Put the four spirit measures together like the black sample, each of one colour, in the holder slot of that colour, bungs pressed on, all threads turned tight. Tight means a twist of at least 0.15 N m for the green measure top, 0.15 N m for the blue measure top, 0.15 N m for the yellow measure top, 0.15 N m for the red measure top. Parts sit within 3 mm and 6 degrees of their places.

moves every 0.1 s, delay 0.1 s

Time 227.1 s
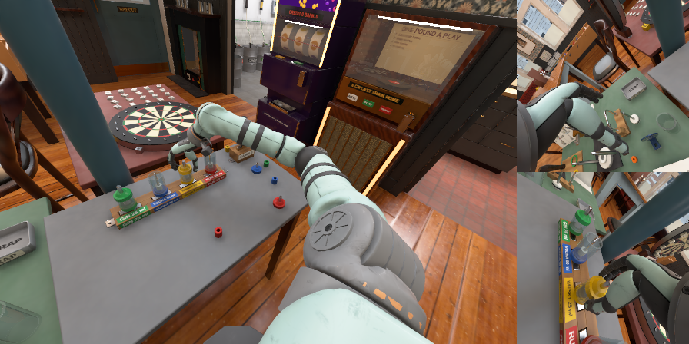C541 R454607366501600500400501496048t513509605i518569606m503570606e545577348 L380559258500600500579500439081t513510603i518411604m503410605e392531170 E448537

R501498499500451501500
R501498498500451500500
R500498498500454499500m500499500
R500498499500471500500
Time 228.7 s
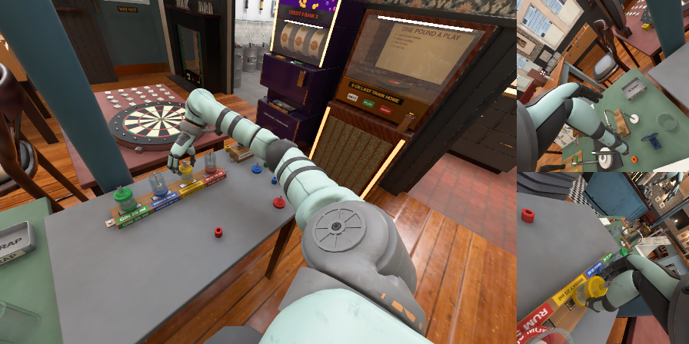C541 R453607366500600501440501420036t513512605i518562606m503561606e525574348 L381559257500600500579500439081t513510603i518411604m503410605e392531170 E448537

R501499499500507500500t500505499i500497499m500497499
R501499499500515500500t501513498i500494498m500494498
R501498499500523500500t502519497i500491497m500492498e518509499
R501498499500534500500t502519496i499489497
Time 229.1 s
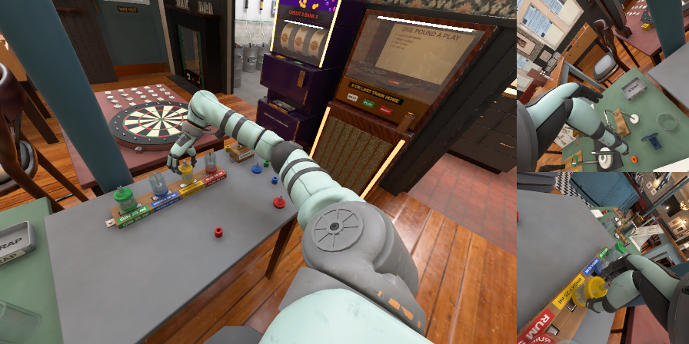C541 R454607366501600501427501432034t512513604i518560605m503559605e529575348 L381559257500600500579500439081t513510603i518411604m503410605e392531170 E448537

R501498499500543501500t502520496i499488497m501493498
R501498499501547501500t502521496i499487497
R501498499501548501500m501493498e524498499
R500499499500548501500
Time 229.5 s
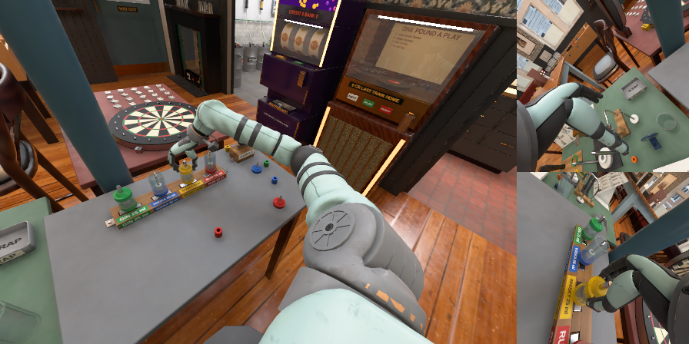C541 R453607366501600501400501491033t513514604i518560605m503559605e542577348 L381559257500600500579500439081t513510603i518411604m503410605e392531170 E448537

R500499499500547501500
R500499498500547500500e496497501
R500499498500548500500
R501499499501548500500
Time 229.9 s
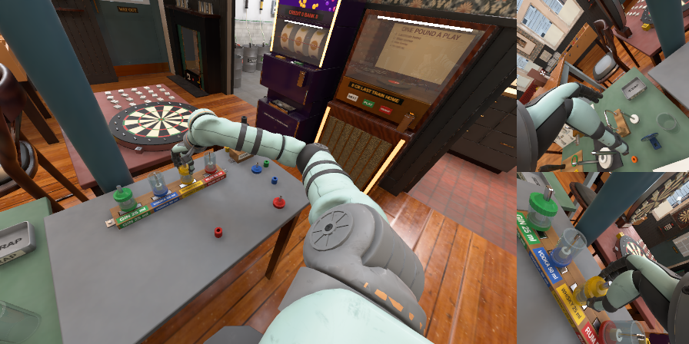C541 R453607366501600499420501559033t512514605i518560605m503559605e546575348 L380559258500600500579500439081t513510603i518411604m503410605e392531170 E448537

R501499499501548500500
R500499499501548499500
R500499499501545499500
R500498499501528499500
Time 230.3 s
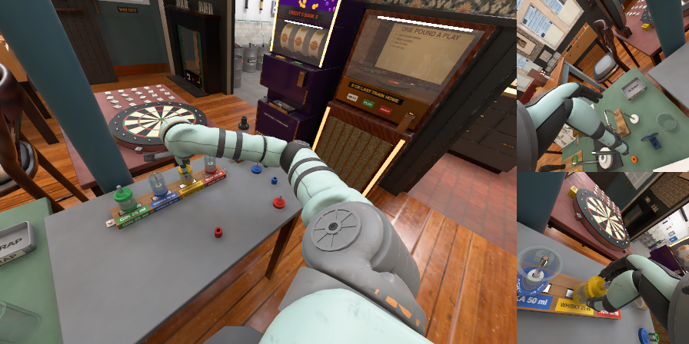C541 R453607366500600500479500598033t512514604i518560605m503559605e535575349 L380559258500600500579500439081t513510603i518411604m503410605e392531170 E448537

Rt504521495
hold
Rt503514498i499491498m500494499
Rt502511499i499493499m500496499
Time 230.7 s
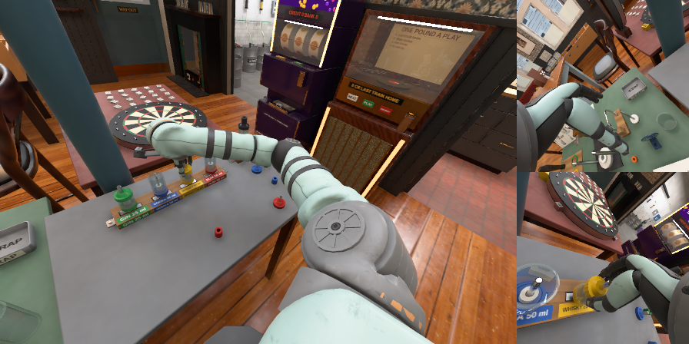C541 R453607366500600500495500600033t513514604i518560605m503559605e529574349 L380559257500600500579500439081t513510603i518411604m503410605e392531170 E448537

R500499499500499500500t500504500i500497500m500498500
R500499499500498500500t499500500i501500500m500501500
R501499499500497500500t499499500i500501500
R501499499500495500500t499498500i500502500m500502500
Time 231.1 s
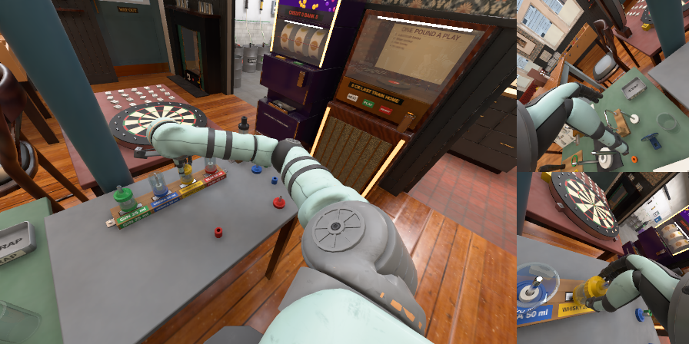C541 R453607367500600500493500600036t513513605i518561606m503560606e529574349 L380559258500600500579500439081t513510603i518411604m503410605e392531170 E448537

R500498499500488500500t500498500i500502500m500502500
R500498498500479500500t500495499i500507499m501508499
R501499498500467500500m501510499
R502498499499456500500t500498500
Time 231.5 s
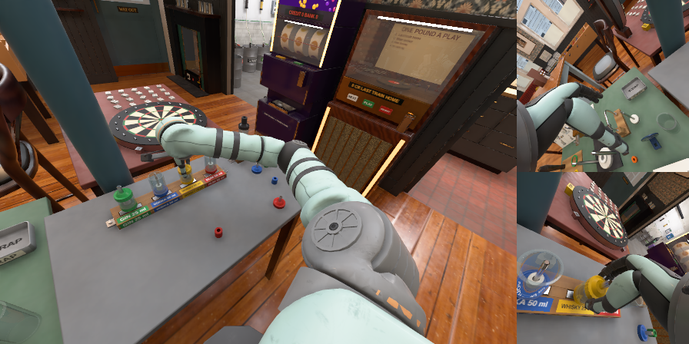C541 R453607366501600500468500595043t513510604i518566605m503565605e533575349 L380559257500600500579500439081t513510603i518411604m503410605e392531170 E448537

R502497500499452500500t500501500i500502500m500503500
R501498500500451501500m500499500
R501498500500451501500e513505497
R501498500499451500500
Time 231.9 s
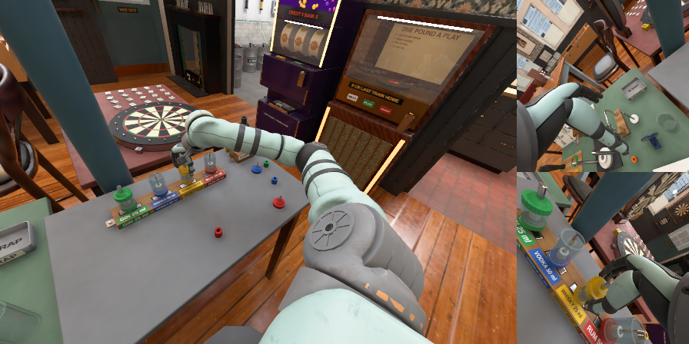C541 R453607366501600501413501549048t513509604i518569605m504570605e545574349 L380559258500600500579500439081t513510603i518411604m503410605e392531170 E448537

R500499500499451500500
R500498499499451501500
R501498499499451500500
R501498499500451500500
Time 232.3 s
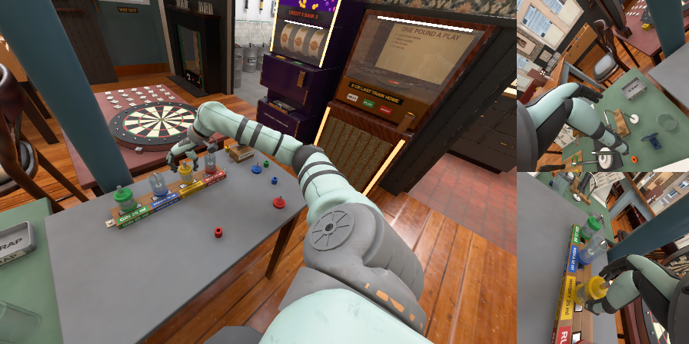C541 R453607366501600500403501476047t513509604i518569605m504569605e543576348 L380559258500600500579500439081t513510603i518411604m503410605e392531170 E448537

R500498498500452500500
R500498498500454500500
R500498498500471500500
hold
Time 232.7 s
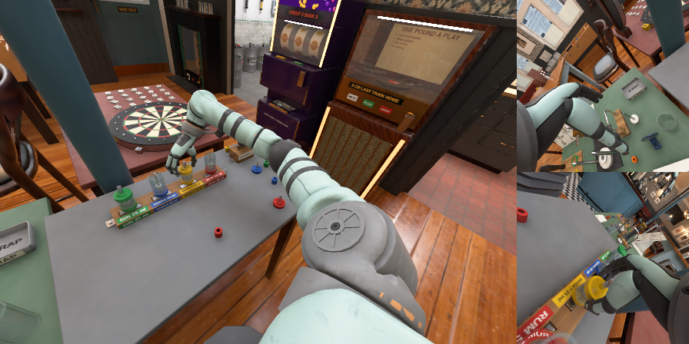C541 R453607366499600500440499420047t513509604i518569605m504569605e528574348 L380559257500600500579500439081t513510603i518411604m503410605e392531170 E448537

R502498499
hold
hold
hold
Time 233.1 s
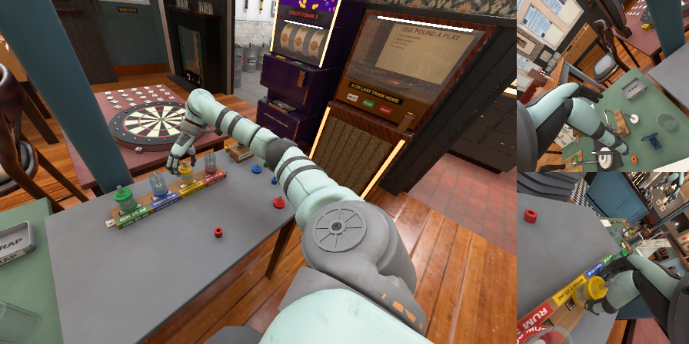C541 R453607366500600500442500418047t513509604i518569605m504569605e525574348 L380559257500600500579500439081t513510603i518411604m503410605e392531170 E448537

Rt500505500i500495500m500495500
R501499499500501499500
Rt500505500i500495500
R501498499500501500500t500504500i500495500m500495500
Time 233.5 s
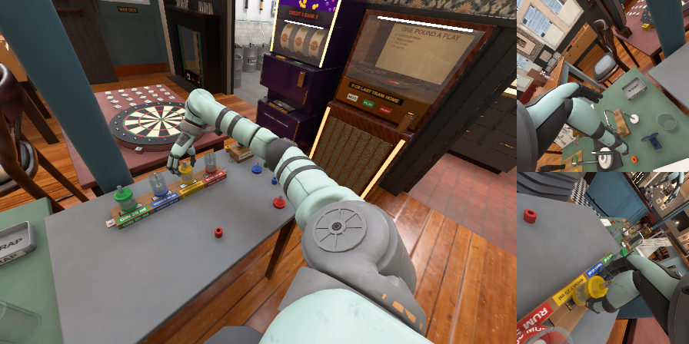C541 R454607366501600500442500419040t513513604i518565605m504565605e525573348 L380559257500600500579500439081t513510603i518411604m503410605e392531170 E448537

R501499499500502500500t500504500i500495500m500495500
R501499499500503500500t500499500i500498500
R501499499500504500500t500507499i500497499m500499499
R501499499500507500500t501515497i499492498m500498499
